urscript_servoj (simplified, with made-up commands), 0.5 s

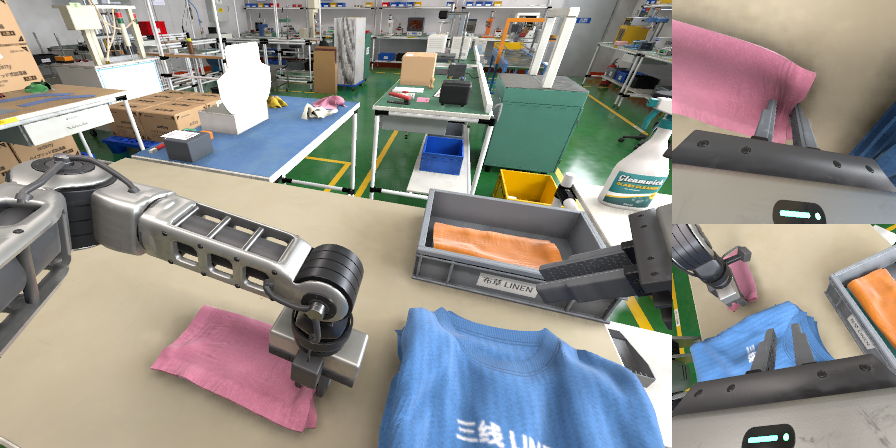R joints 72 58 -59 117 -76 65 -22, 423 -106 212, 19 70 -69, 97 -23 3, 22. L joints 84 39 -102 123 -103 87 87, 331 143 16, 0 14 -99, 1 -99 -14, 22. Torso joints 356. Base. Head 20 34. Camera 123 30 447, 77 28 -57, 34 -94 0
right: servoj([1.2556, 1.0181, -1.0244, 2.0458, -1.3298, 1.1260, -0.3909])
right: rq_move(203)
left: servoj([1.4667, 0.6812, -1.7846, 2.1509, -1.8045, 1.5241, 1.5127])
left: rq_move(204)
set_torso([0.356])
set_base([0.000, 0.000, 0.0000])
set_head([0.3512, 0.6011])

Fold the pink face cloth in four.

right: servoj([1.2568, 1.0161, -1.0248, 2.0435, -1.3298, 1.1274, -0.3907])
left: servoj([1.4635, 0.7159, -1.7926, 2.1651, -1.8204, 1.5162, 1.4938])
left: rq_move(238)
set_base([0.000, 0.000, -0.0001])
